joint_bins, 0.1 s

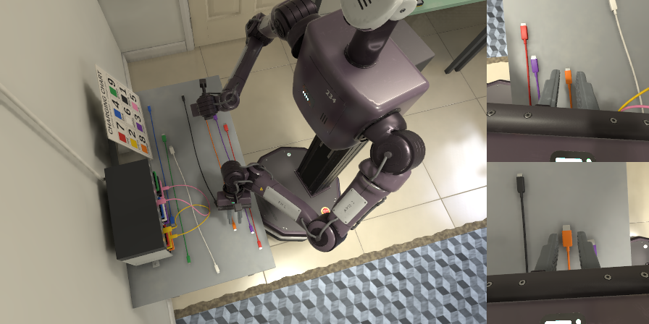R joints -10 41 -32 109 48 -104 92, 325 -357 49, -11 -46 -88, -97 22 0, 25. L joints 37 17 -86 88 58 -112 82, 434 101 68, 21 48 -85, 92 -40 0, 21. Torso joints 812. Base. Camera 566 312 1255, -21 -30 -93, -88 48 4

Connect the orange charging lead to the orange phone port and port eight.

128 128 128 128 128 128 128 58 126 123 132 118 130 127 133 49 128 128 128 128
